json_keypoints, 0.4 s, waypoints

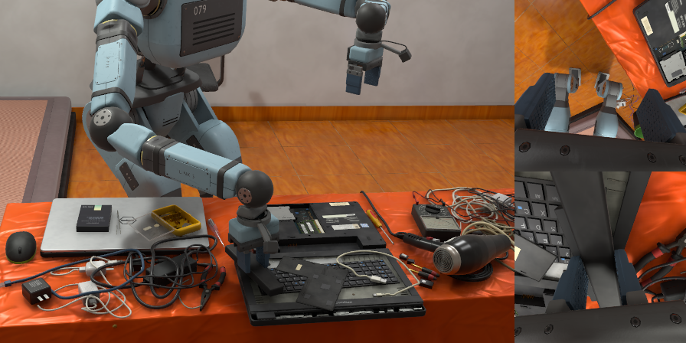R 677 -549 59, 2 4 -100, -43 -90 -5, 34. L 628 -3 319, 0 0 -100, 0 -100 0, 94. Camera 1372 -1628 850, -50 76 -41, 82 56 6
{"right": {"points": [674.6, -553.3, 178.7, 688.7, -524.4, 60.0, 665.9, -572.8, 57.6]}, "left": {"points": [628.6, -3.4, 438.6, 628.5, -60.3, 318.6, 628.3, 53.7, 318.7]}}

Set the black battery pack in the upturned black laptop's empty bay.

{"right": {"points": [683.8, -520.8, 217.1, 690.9, -494.7, 98.2, 680.5, -536.7, 96.2]}, "left": {"points": [627.8, -2.7, 439.4, 627.9, -59.7, 319.4, 627.7, 54.3, 319.4]}}
